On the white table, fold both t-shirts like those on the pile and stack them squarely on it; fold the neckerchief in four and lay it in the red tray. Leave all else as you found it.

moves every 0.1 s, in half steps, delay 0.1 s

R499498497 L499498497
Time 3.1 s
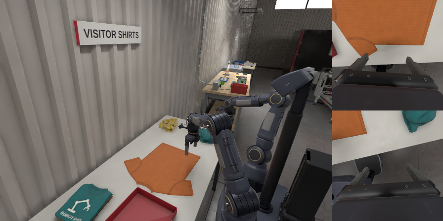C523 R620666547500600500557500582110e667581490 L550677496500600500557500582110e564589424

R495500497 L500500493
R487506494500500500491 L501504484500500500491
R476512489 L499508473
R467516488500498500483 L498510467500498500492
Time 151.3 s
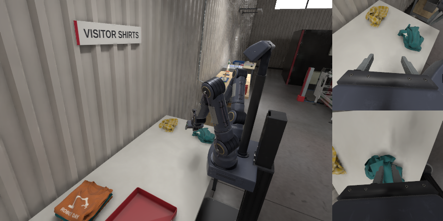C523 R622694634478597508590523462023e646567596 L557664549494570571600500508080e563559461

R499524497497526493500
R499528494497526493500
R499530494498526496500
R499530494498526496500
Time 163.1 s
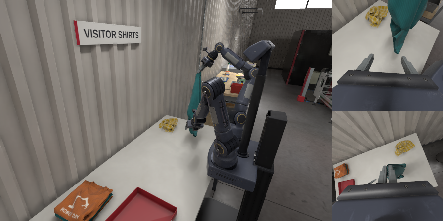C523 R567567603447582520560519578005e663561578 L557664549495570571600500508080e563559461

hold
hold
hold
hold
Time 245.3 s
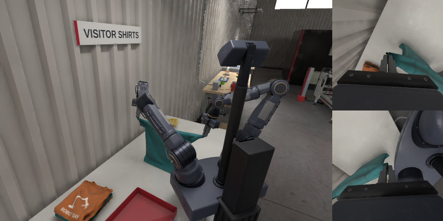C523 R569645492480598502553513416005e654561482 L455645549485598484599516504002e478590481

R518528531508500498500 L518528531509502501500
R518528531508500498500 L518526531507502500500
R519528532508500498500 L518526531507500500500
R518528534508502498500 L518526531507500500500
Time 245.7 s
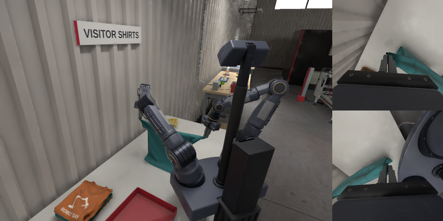C523 R572651499481598508553517417005e653560481 L459651556485598489599516505002e479593485

R518528531508502498500 L518528531507500500500
R518528531510500499500 L518528534507500500500
R518526531507500500500 L518528531507500500500
R519528532507500500500 L518528531508500498500e499524516
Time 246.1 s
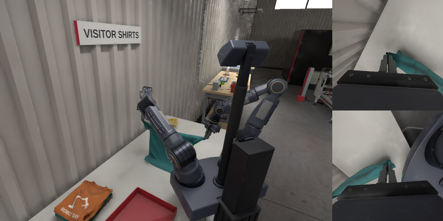C523 R576658506481597513552521418005e651560481 L463658563485599494599515505002e480597489

R518528531507500500500 L516528530508500498500
R516528530507500500500 L516528530507500500500
R519528529507500500500 L518528531507500500500
R518530531508500498500 L518528531507500500500
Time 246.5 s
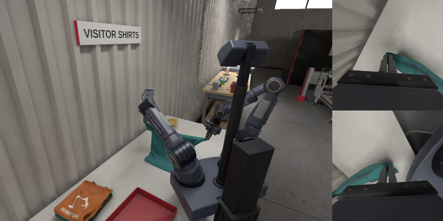C523 R579664513482597518553525419005e648558481 L466664570486599499599514506002e481601493

R518530531 L518528531507500500500
R518530531506500499500e456488502 L518530531507500500500
R518528531507502500500 L516530530508500498500
R516528530507500500500 L516528530510500499500
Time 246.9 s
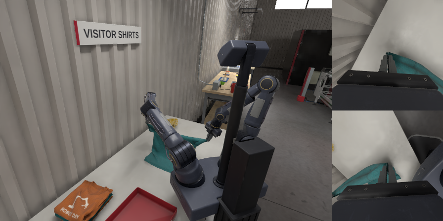C523 R583671520482596522553528420005e639556482 L470671577487599504599513507002e483606497

R517530528507500500500 L516528530507500500500
R518530531507500500500 L518528531507500500500
R518530531 L519528532507500500500
R518528531 L518528531507500500500
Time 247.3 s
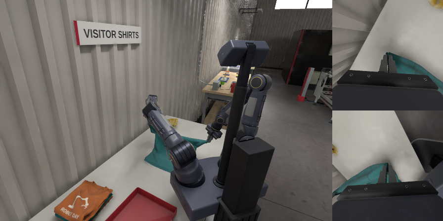C523 R586678527482595526553531421005e628555485 L473677584487599509599512507002e485610501

R518526531503500502500 L518530531506500499500
R517528533 L518528531506500499500
R518528531 L518528531507500500500
R516528530502500501500 L516528530507500500500
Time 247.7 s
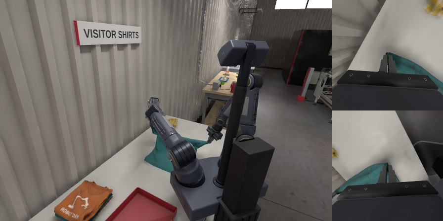C523 R590684534482595527552533421005e622557494 L477684591488598513599511508002e489617505

R516528530 L516528530507500500500
R516528530503500502500 L514526529
R515526524 L513526523506498499500
R513524521 L514524522506498499500
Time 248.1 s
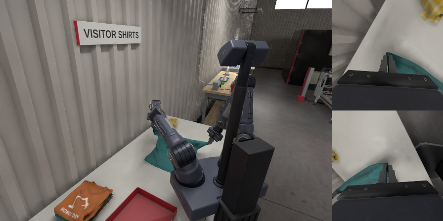C523 R593690541480594528552534422005e617561503 L480690598489598517599510509002e495624510

R511518517 L509518516506500499500
R508516513 L508518513
R506512509 L506512509503500499500
R506510506 L507508507503500499500
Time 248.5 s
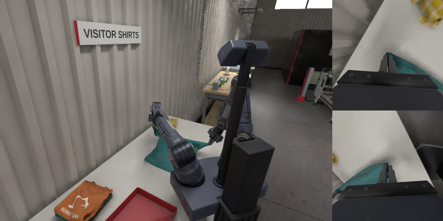C523 R595694544480594528552535422005e616563509 L482694601490598519599509509002e498629512

R502504504 L503504502
hold
hold
hold
hold
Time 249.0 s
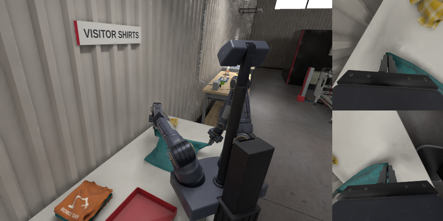C523 R595695545480594529552535422005e615564510 L482695602490597520599509509002e499630512

hold
L499498494
hold
hold
hold
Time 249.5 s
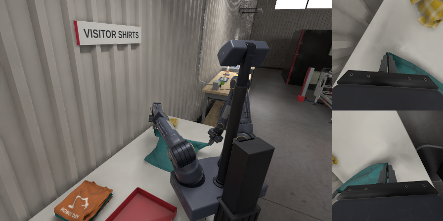C523 R595695545480594529552535422005e615564510 L482695602490597520599509509002e498630512

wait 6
R501494496 L501492496
R501488496 L499486494
R500482493501500498500 L498478492498500499500
R498476492 L498476492
R498474489 L498472489497500501500
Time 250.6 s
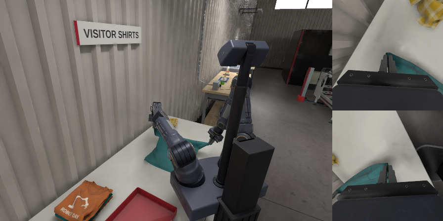C523 R595692544481594529552535422005e618562506 L482692601490598519599508509002e498628512

R499472487500502500500 L496472485
R496476485 L496474485497500501500
R495482482 L492480483496500499500
R493490481 L493488481494500501500
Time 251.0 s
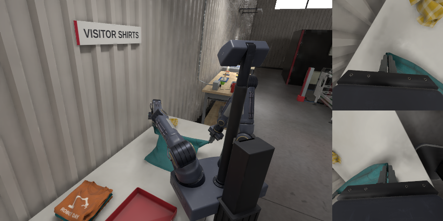C523 R594687542481594529551535422005e622559500 L481687599490598517599509508002e497624511

R492496480 L492496480494500501500
R489500476 L489500476494500501500
R489502473 L487500472494500501500
R488504471 L487502470494500501500
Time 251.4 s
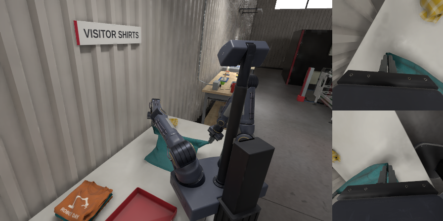C523 R592687538481594529552534422005e618558497 L479686595489599513599510508002e494621509

R488506471 L487506470494500501500e473494482
R487506472 L488506471
R488508475 L489508473497500501500
R489510476 L489508476496500502500
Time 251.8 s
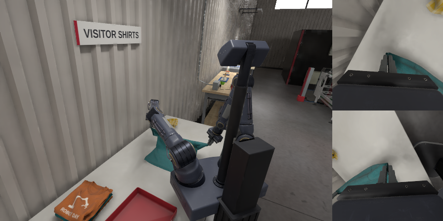C523 R589688532481594529552535422005e610558494 L476688589489599510599511507002e488619505

R489514476 L491512477494500501500
R491516477 L491514477
R491518477e447514493 L491518477497500501500
R491518477e446516495 L491518477497500501500
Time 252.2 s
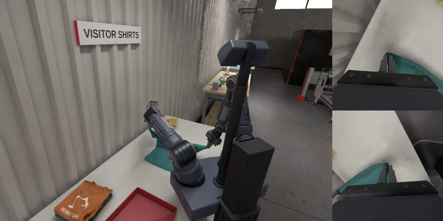C523 R587691528481594529551534421005e600560493 L473691585488599507599512507002e485618503

R492518480e448518499 L493518478496500499500
R493520481 L492518480
R493522481 L493520481
R493522481 L492520483
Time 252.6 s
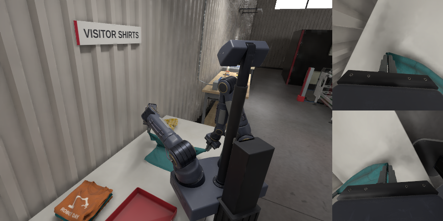C523 R585696524482594529551534421005e588565492 L472696581488599505599511507002e482618501

R494522484 L494520484498500499500
R494522487 L496522485
R496524488 L498524489
R498524492 L498524492
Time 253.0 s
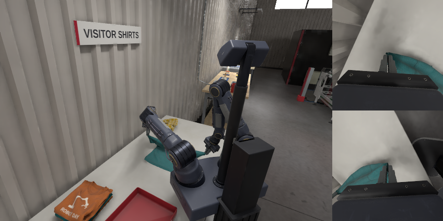C523 R584701521481594529552534422005e578571493 L470701578489599504599511507002e480620500

R500522493 L500522493
R501520496 L501520496
R502518497 L499516497
R501514498 L499512497
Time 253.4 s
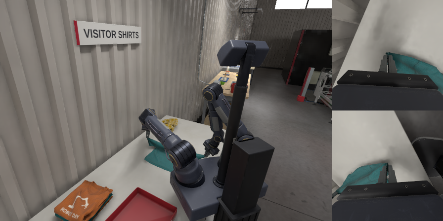C523 R583706520481594529551534421005e571577496 L470706577489599504599511507002e479622500

R501510498e483516501 L501508498
Re489508498
hold
hold
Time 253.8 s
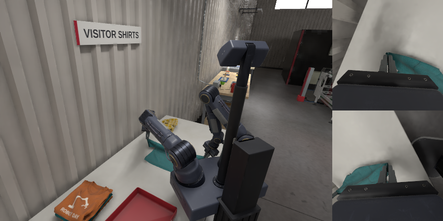C523 R583708520481594529551534422005e568579496 L469707577489599504599511507002e479623500

hold
hold
L503498499
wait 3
R501500496 L502498497
R500500493498500499500 L500498493
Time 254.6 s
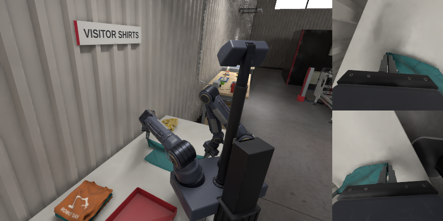C523 R583708520481594529552534422005e568579496 L470707577489599504599511507002e479623500

R498498489496500499500 L498498489499500502500
R494496487496500499500 L494496487
R496498485496500499500 L494496484
R494498484494500501500 L492496483
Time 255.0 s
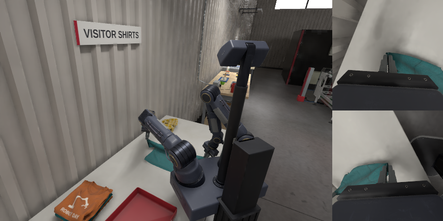C523 R582707517482595526552532421005e570577495 L469707574488599504599512506002e478621499

R493498481493500500500 L493498481
R493498481493500500500 L493498481497500501500
R493498481493500500500 L493496481
R495498482493500500500 L492496483
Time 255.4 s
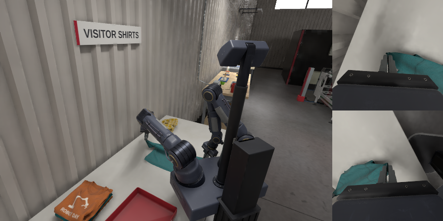C523 R580707513482596521552528419005e573575495 L467707571488599502599512506002e476619496

R496498485 L494496484
R494498487496500499500 L496496485
R496498488 L496496488
R498498492497500501500 L498498492499500502500
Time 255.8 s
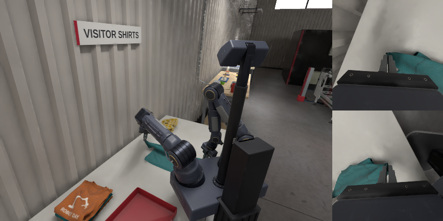C523 R579707511482597518552525418005e575573495 L465707568488599502599512506002e474617494

hold
hold
hold
hold
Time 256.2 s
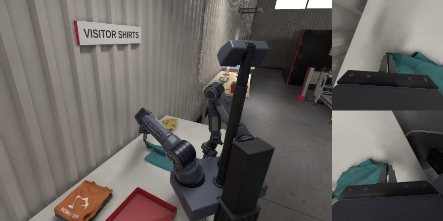C523 R579707510482597517552524418005e575573495 L465707567488599502599512506002e474617494

hold
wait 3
R502504497497500501500 L501502498
R502508497494500501500 L501506498501500498500
R504512498489498502500 L498512499
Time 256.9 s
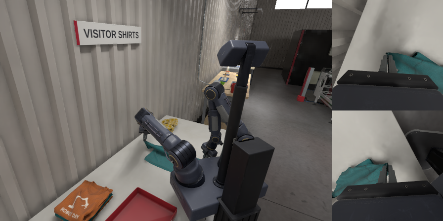C523 R579708510482597515552523418005e575574497 L465708567488599502599512506002e474618494

R504516498486498503500 L498516499501500498500
R504520498483498503500 L498518499502500497500
R502520497481498504500 L500520500501500496500
R504520501486500503500 L502520504501500498500e496526502
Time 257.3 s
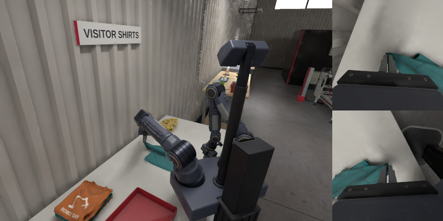C523 R579712510480598503553514416005e583577512 L464712567491600503599509506002e473621494

R507522507 L507520507503500499500
R508518510499500502500 L506516509
R508514513 L508512513503500499500
R511508517502500501500e503510514 L512506515503500499500
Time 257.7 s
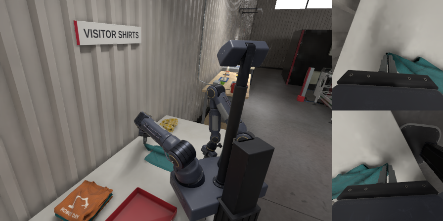C523 R580716512478598501552512416005e584581519 L465716570491600504599508506002e473625496

R511504517504500501500e497506505 L511502517504500501500
R511500517506502502500e496504502 L511500517504500501500
R512500518506502502500 L511500519503500499500
R514500519506500499500 L512500522503500499500
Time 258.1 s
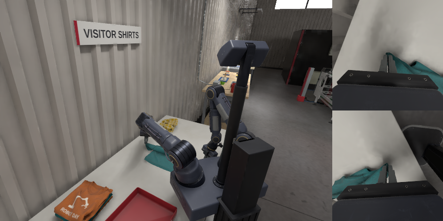C523 R582716517478597505551516416005e584582520 L468716575492599507599508506002e475627498

R514502522506500499500 L514500522504500501500
R513500523506500502500 L514498522504500501500
R515500524506500502500 L515498524504500501500
R516500527507500500500 L516498527
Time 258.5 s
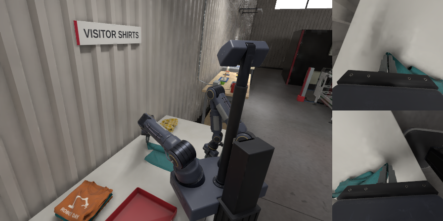C523 R585717521477597508552519417005e585583522 L470717579492599509599508507002e478629501

R516500527507502500500 L516498527504500501500
R515500524 L513498523
R513500521504500501500 L513498521503500499500
R509500516 L511500517503500499500
